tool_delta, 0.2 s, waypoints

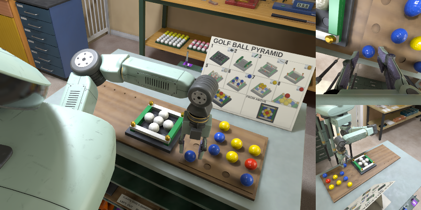R 138 636 535, 0 100 0, 99 0 -17, 51. Base. Camera 703, 3 64 77, 100 -4 0

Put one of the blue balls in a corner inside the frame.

R500500515499500501500 B499500500
